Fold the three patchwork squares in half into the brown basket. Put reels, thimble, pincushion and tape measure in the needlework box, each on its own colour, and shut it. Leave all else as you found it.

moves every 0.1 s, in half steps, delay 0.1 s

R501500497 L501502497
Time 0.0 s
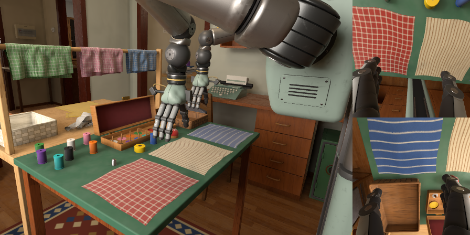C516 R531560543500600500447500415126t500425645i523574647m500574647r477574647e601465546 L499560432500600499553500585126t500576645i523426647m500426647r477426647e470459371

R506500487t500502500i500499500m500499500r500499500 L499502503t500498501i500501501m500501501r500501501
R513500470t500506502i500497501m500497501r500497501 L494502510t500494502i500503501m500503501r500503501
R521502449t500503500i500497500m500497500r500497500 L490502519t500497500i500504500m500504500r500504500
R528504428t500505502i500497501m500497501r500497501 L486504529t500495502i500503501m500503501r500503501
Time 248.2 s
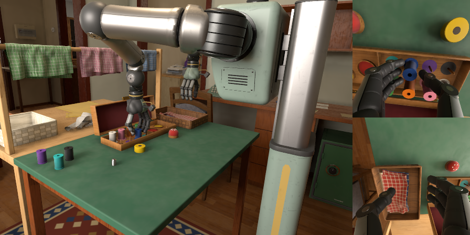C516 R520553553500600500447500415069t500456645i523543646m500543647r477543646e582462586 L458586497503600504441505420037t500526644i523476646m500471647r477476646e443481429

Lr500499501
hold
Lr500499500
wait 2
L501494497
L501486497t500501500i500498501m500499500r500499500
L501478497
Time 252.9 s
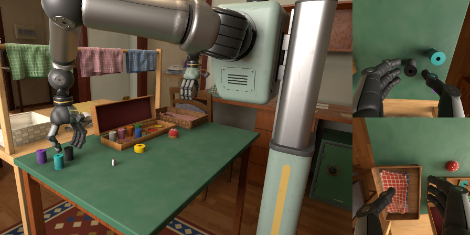C516 R519553553500600500447500415069t500456645i523543646m500543647r477543646e582461586 L405584443500600500441500419044t500532645i523470647m500470647r477469647e440477387

L502514499t500496499m500502499
Lt500500501m500501500
Lt500501500
hold
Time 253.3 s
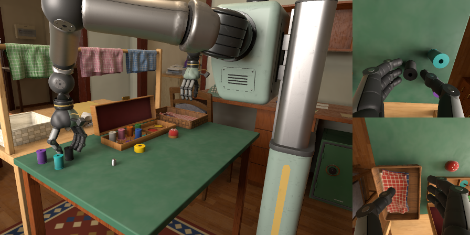C516 R519553553500600500447500415069t500456645i523543646m500543647r477543646e582461586 L405587443500600500441500420039t500529645i523472647m500472647r477472647e440479387

hold
Lt500496500i500504500m500504500r500503500
Lt500498500i500501500m500501500r500501500
Lt500495499i500503499m500503499r500503499
Lt500498500i500503500m500502500r500502500
Li500501500m500501500r500501500
Lt500495499i500502500m500503500r500502500
Lt500499500i500501500m500501500r500502500
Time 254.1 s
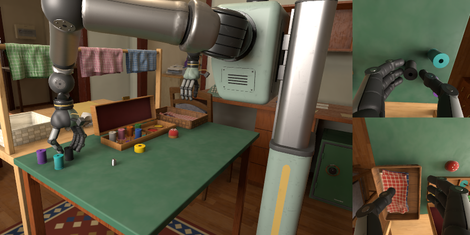C516 R519553553500600500447500415069t500456645i523543646m500543647r477543646e582461586 L405587443500600500441500420032t500525644i523476646m500476646r477475646e440479387

Lt500497500i500502500m500502500
Lt500500501i500501500
Lt500497500i500504500m500504500r500503500
Lt500496500i500504500m500504500r500504500
Lt500500501m500501500r500504500
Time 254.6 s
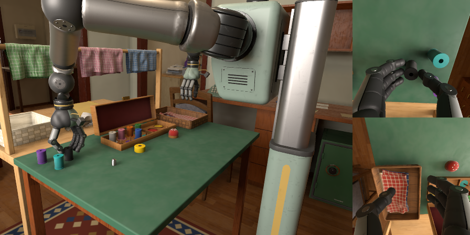C516 R519553553500600500447500415069t500456645i523543646m500543647r477543646e582461586 L405587443500600500441500420028t500524645i523478646m500478647r477477646e440479387

Lt500498499i500500499m500502499r500499500
L502502499t500494498i500501500m500504499r500500499
Lt500489496i500503499m500506498r500502499
Lr500503499
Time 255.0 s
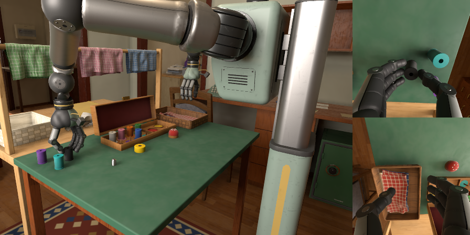C516 R519553553500600500447500415069t500456645i523543646m500543647r477543646e582461586 L405587443500600500441500420026t500522645i523481646m500478647r477479646e440479387

Li500503499m500508498r500504499
Lt500493498m500510498r500503500
Li500502500
Lm500511497
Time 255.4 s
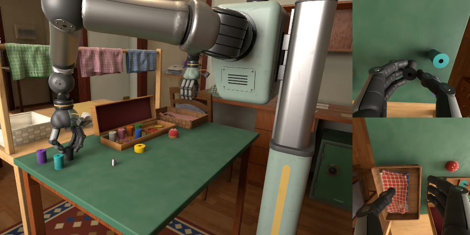C516 R519553553500600500447500415069t500456645i523543646m500543647r477543646e582461586 L405587443500600500441500420025t500519644i523484645m500477647r477483645e440479387

Lt500493498r500501500
L502496499
L502488499
L502476499
L502466499
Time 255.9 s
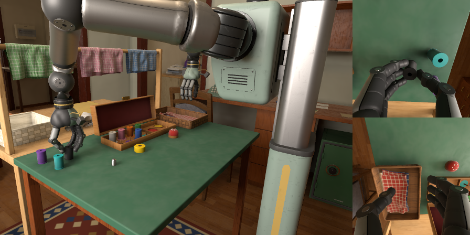C516 R519553553500600500447500415069t500456645i523543646m500543647r477543646e582461586 L405585443500600500441500420024t500519644i523485645m500477647r477484645e440478387

L509460504e503476498
L521458513502500499500e504472500
L538462529503500498500e503476505
L557468546503500498500i500501500m500512497
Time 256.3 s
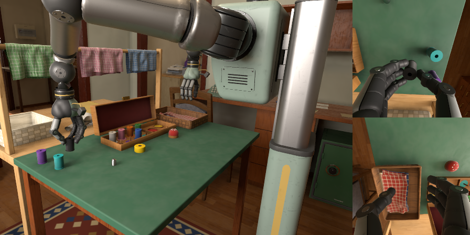C516 R519553553500600500447500415069t500456645i523543646m500543647r477543646e582461586 L408576445500600501441501419024t500519644i523485645m500477647r477484645e441473385

L566476554
L568488553
L569494555
L566498554e496492541
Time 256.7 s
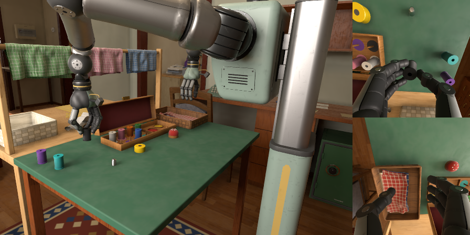C516 R519553553500600500447500415069t500456645i523543646m500543647r477543646e582461586 L420571455501600502441502419024t500519644i523486645m500477647r477484645e441471389

L565500553e498492548
L565500553e498496548
L562504552e498500548
L559508549e499502549
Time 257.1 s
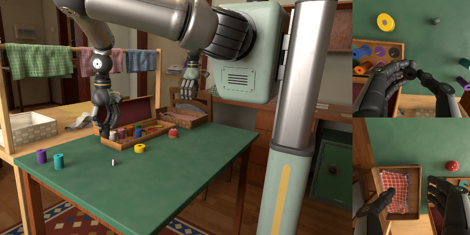C516 R519553553500600500447500415069t500456645i523543646m500543647r477543646e582461586 L434571467500600502441502419024t500519644i523486645m500477647r477484645e440470398

L545514538t500494499e500504544
L528516525
L512516514502500499500
L505516504m500510497
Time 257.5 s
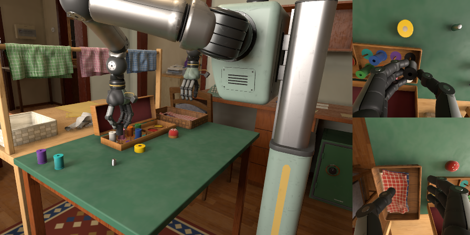C516 R520553553500600500447500415069t500456645i523543646m500543647r477543646e582462586 L443573476500600502441502419025t500520645i523486645m500477647r477484645e440472407

L502512499t500495498i500499500m500509497r500499500
L501506497t500496499m500508498
Lt500497499i500498501
Lr500499501
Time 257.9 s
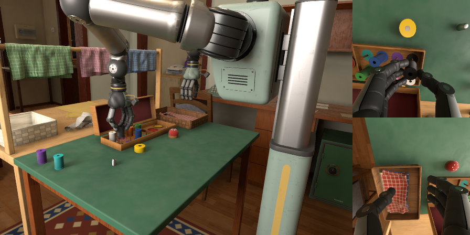C516 R519553553500600500447500415069t500456645i523543646m500543647r477543646e582462586 L444576477501600503441503420025t500520645i523486645m500477647r477484645e440473408

Lt500496499m500509497
hold
Lm500508498
hold
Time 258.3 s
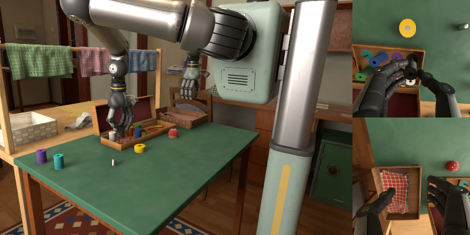C516 R520553553500600500447500415069t500456645i523543646m500543647r477543646e582462586 L444576477501600503441503420025t500521645i523484646m500478647r477483646e440473408

L501502497t500496499m500507498
Li500499500r500499500
Lt500497499m500506498
L501500497
Lm500507498
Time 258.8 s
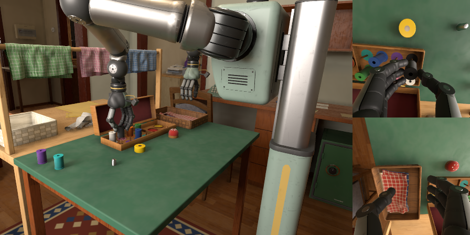C516 R520553553500600500447500415069t500456645i523543646m500543647r477543646e582462586 L444576477501600503441503420025t500521645i523484646m500478647r477482646e440473408

L501502497498500501500t500495499r500501500
L501506497t500494498i500501499m500508498
L503510498499500503500
L503512498499500503500i500501500
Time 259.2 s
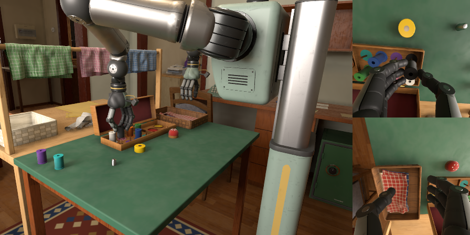C516 R520553553500600500447500415069t500456645i523543646m500543647r477543646e582462586 L444576477501600502441502420025t500521645i523484646m500478647r477482646e440473408

L502512496498500501500
L501514497m500509498
L502516499
L502516499m500508498
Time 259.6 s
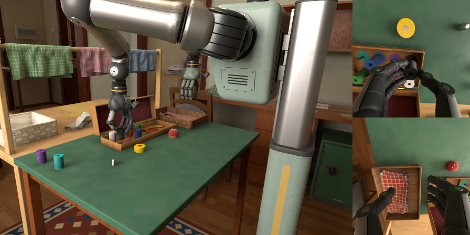C516 R520553553500600500447500415069t500456645i523543646m500543647r477543646e582462586 L444578476500600501441501419025t500521645i523485646m500478647r477483646e440474409

L501516497t500496499
L501516497i500499500m500507498
L501516497
L502518499
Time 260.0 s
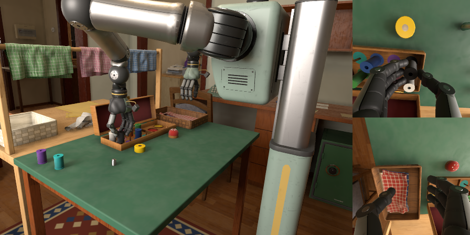C516 R520553553500600500447500415069t500456645i523543646m500543647r477543646e582462586 L444582476500600501441501420025t500521645i523485646m500478647r477483646e439476410

L502516499t500497499r500499500
L501512497
Lt500496499
Lt500495499m500508498r500501500
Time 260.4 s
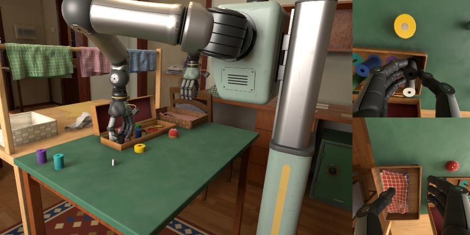C516 R519553553500600500447500415069t500456645i523543646m500543647r477543646e582462586 L444585477500600501441501420025t500521645i523484646m500478647r477482646e439478411

Lt500494499i500501500
Lm500509498
Lt500496499m500506499
Lt500499499i500499500m500502499
L502502499t500501500m500500499r500499500
Li500498500r500498500
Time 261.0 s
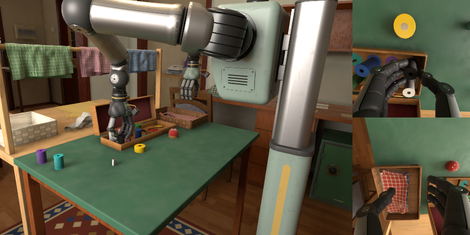C516 R520553553500600500447500415069t500456645i523543646m500543647r477543646e582462586 L444585476500600501441501420026t500521645i523484646m500478647r477483646e439478411

Lt500501500i500498500m500499500
Lt500502500i500498500m500499500r500498500
Li500498500m500498500r500498500
Lm500499500
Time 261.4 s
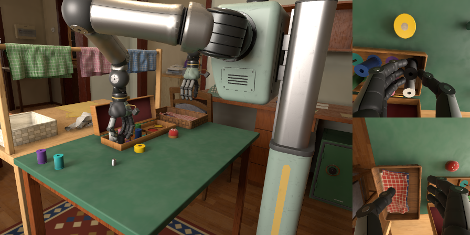C516 R520553553500600500447500415069t500456645i523543646m500543647r477543646e582462586 L444585477499600501441501420029t500523645i523482646m500476647r477481646e439479411

Li500497500r500498500
L502500499t500504500i500493501m500497500r500494501
Lt500505500i500493501r500493501
Li500494500r500495500
Li500497500
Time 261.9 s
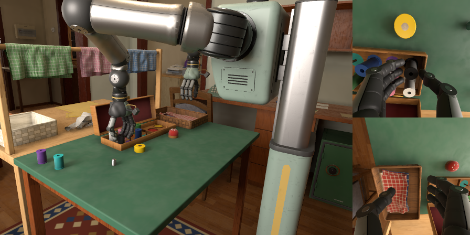C516 R520553553500600500447500415069t500456645i523543646m500543647r477543646e582462586 L444585477500600501441501420035t500526645i523476647m500473647r477476647e439478411

hold
hold
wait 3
L502494499
L502486499t500501499i500499500r500499500
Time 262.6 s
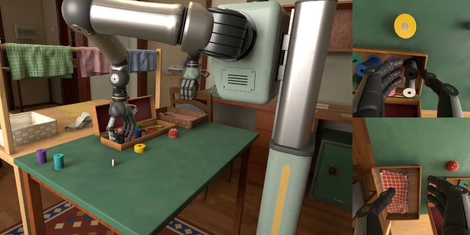C516 R520553553500600500447500415069t500456645i523543646m500543647r477543646e582462586 L444585477500600501441501420038t500529646i523473647m500472647r477473647e439478411

L501476497
L496470493r500499500
L480468477t500503500i500496500m500497500r500496500e502472476
L461466456t500502500i500498500m500498500r500498500
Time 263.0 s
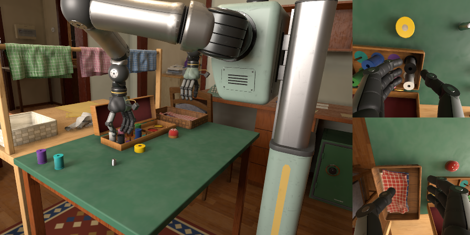C516 R520553553500600500447500415069t500456645i523543646m500543647r477543646e582462586 L443579476500600501441501420039t500529645i523473647m500472647r477473647e439476409

L442472439497500499500t500504500i500496500m500496499r500496500
L430480432m500497500
L426488439m500498500
L422492446
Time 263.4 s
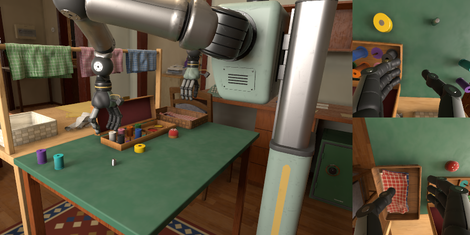C516 R519553553500600500447500415069t500456645i523543646m500543647r477543646e582461586 L428573462500600500441500420047t500533645i523469647m500468647r477468647e440472395

L423496450e504492475
L422498453e503494482
L421498455e502500487
L423500454e501500495
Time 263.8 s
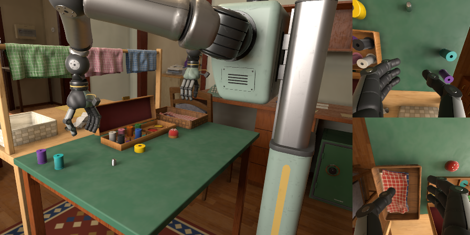C516 R519553553500600500447500415069t500456645i523543646m500543647r477543646e582461586 L413572453500600500441500420047t500533645i523468647m500468647r477468647e441471391

L423500450e501500497
L423502447501500502500e499500503
L425504446e499502505
L431504452
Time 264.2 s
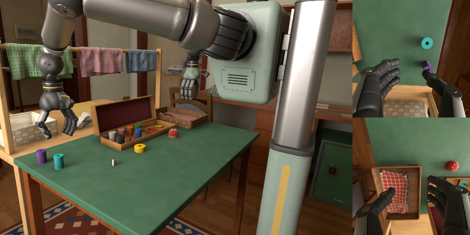C516 R519553553500600500447500415069t500456645i523543646m500543647r477543646e582461586 L395572442500600500441500420047t500533645i523468647m500468647r477468647e441471389

L449508465
L469512479
L485514490e496518509
L496518498e496524505
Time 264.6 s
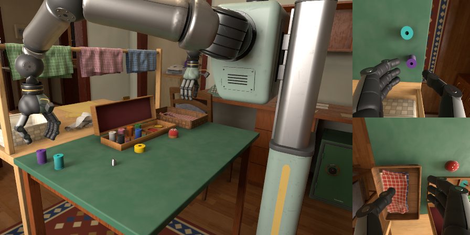C516 R519553553500600500447500415069t500456645i523543646m500543647r477543646e582461586 L385574435500600500441500420047t500533645i523468647m500468647r477468647e440473391

L501512497
hold
hold
hold
hold
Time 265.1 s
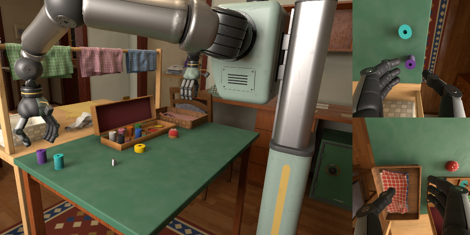C516 R519553553500600500447500415069t500456645i523543646m500543647r477543646e582461586 L385576435500600500441500420047t500533645i523468647m500468647r477468647e440477391

hold
L503500501
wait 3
L504512500
L504522500t500499500i500501500m500501500r500501500
L503532498t500497500i500502500m500502500r500502500
